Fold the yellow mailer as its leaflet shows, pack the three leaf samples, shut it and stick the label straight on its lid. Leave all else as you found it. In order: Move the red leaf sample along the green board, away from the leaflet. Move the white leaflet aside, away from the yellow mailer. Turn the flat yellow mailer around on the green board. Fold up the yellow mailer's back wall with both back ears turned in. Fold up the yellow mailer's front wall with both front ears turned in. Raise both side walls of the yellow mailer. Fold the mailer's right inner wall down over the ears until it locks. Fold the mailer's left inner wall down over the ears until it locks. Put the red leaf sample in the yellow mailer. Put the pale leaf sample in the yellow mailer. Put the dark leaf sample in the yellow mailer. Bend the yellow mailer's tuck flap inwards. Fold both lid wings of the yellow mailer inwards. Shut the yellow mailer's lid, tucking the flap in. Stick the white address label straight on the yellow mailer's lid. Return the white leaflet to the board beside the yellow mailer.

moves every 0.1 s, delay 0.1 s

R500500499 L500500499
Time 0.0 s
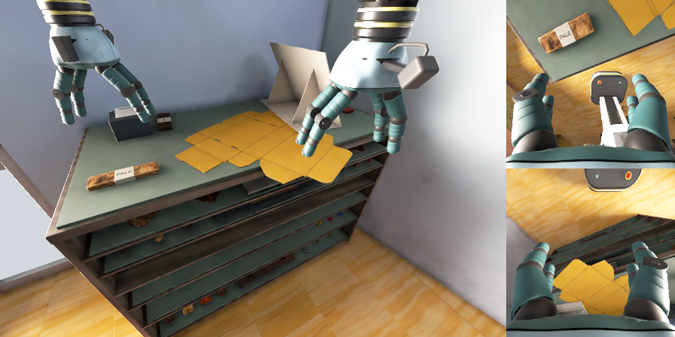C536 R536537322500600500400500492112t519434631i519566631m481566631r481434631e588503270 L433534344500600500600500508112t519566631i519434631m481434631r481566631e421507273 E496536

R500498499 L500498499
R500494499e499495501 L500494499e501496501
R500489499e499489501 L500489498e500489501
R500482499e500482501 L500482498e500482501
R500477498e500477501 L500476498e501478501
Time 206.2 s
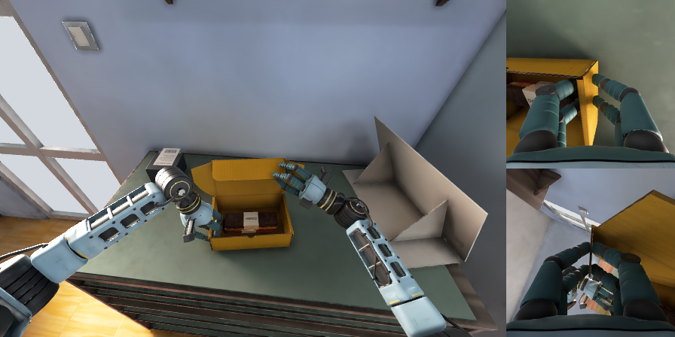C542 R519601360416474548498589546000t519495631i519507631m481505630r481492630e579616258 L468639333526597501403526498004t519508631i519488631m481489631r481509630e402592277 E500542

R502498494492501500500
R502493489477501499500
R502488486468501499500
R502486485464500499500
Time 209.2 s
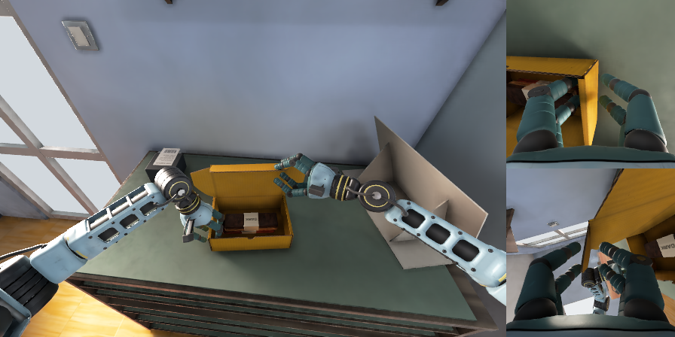C542 R519593351417516553501596472024t519479631i519520631m481520631r481479631e613586263 L468639333526597500403526498026t519521631i519479631m481479631r481521631e401592277 E500542

R531495485495499499500 L495452499504507498500
R531497490489499498500i500501500r500500499 L489448498507518497500
R527499501479498496500 L480449503510530495500
R522502511469499493500 L473451509513538493500
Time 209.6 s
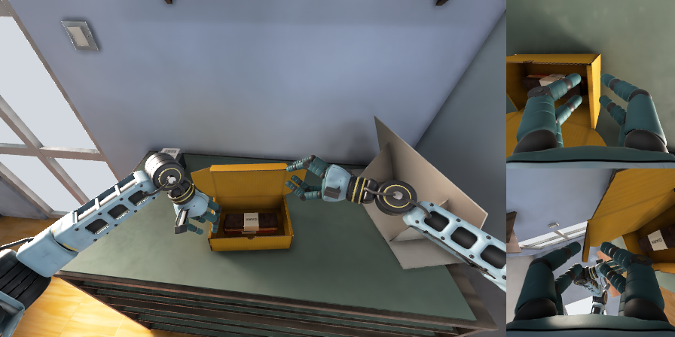C542 R528592348417519552502595467025t519479631i519521631m481521631r481479632e618582257 L466625333528596502404527506026t519521631i519479631m481479631r481521631e398588278 E500542

R518503518463500490500 L468453518516543493500
R516504521460502488500 L467456526518544493500
R514503522460505487500 L468460533519544493500
R513503521461507486500 L472465537521544493500
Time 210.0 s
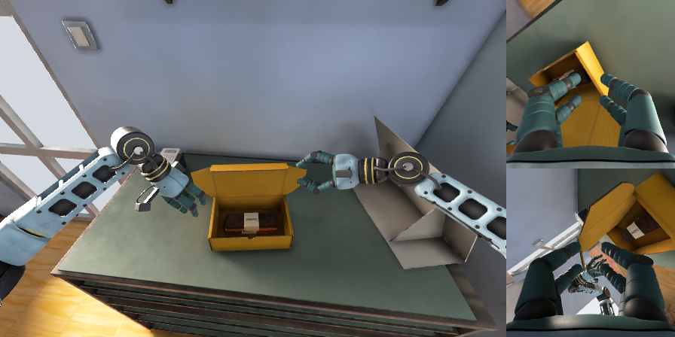C542 R535593352419544538510575434026t519479631i519521631m481521631r481479631e617576265 L457609338536593504420529552026t519521631i519479631m481479631r481521631e393581277 E500542

R512504520462509484500 L479472539522544493500
R511505519463510482500 L487479539524543493500
R510506519464512481500 L497489536525542494500
R510506518467512480500 L505496531525539494500
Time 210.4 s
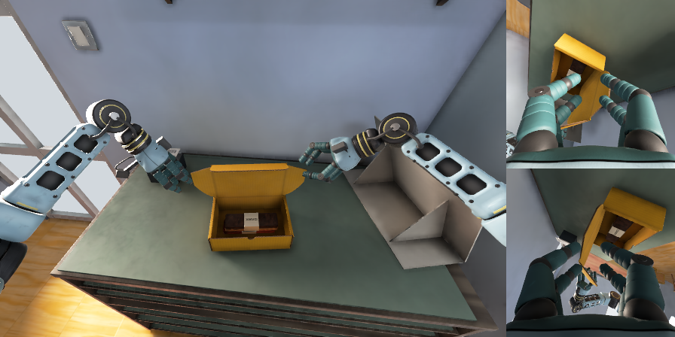C542 R539596359431570519512536407026t519479631i519521631m481521631r481479631e608571280 L449599351546589504460517590026t519521631i519479631m481479631r481521631e396576282 E500542

R507504512477509485500 L507500520519528496500
hold
L503500502
hold
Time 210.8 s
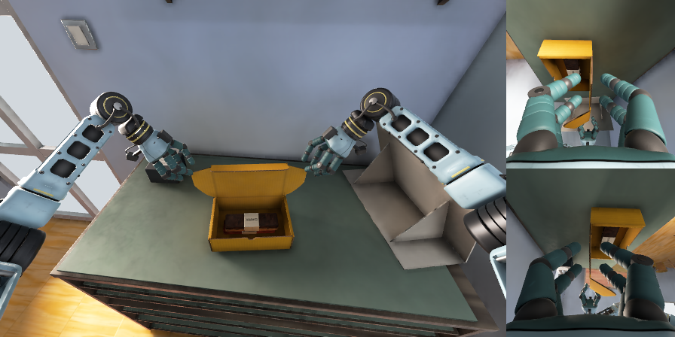C542 R543598364446584501505505400026t519479631i519521631m481521631r481479631e597565291 L451598359553584506495497600026t519521631i519479631m481479631r481521631e400575286 E500542

hold
hold
hold
R495508499 L505508499499499500500
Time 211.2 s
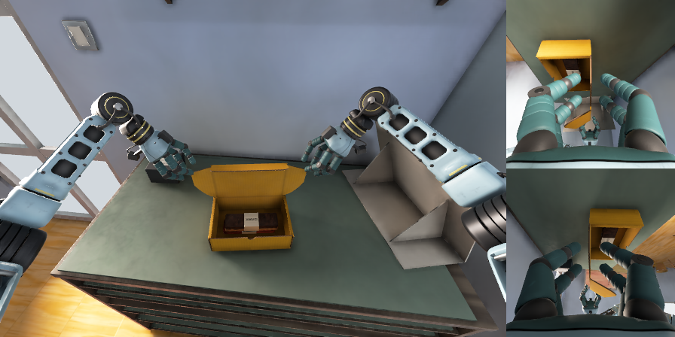C542 R543598364447585501505504400026t519479631i519521631m481521631r481479631e596565291 L451598360553584506496495600026t519521631i519479631m481479631r481521631e400575286 E500542

R490516498500501500500 L510516498499498500500
R486523498 L515522498499497500500
R485525498 L516524499499496500500
R484524499 L516524499499496500500
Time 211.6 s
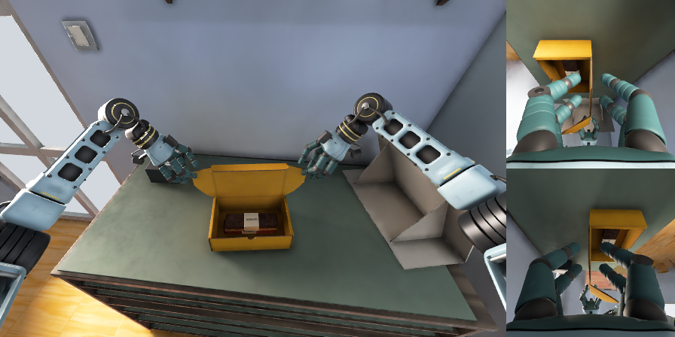C542 R540602364447585501504504400026t519479631i519521631m481521631r481479631e596567292 L454602360553585507494496600026t519521631i519479631m481479631r481521631e401577286 E500542

R485523499500501500500 L515523499499496500500
R490516499 L511516498
hold
hold
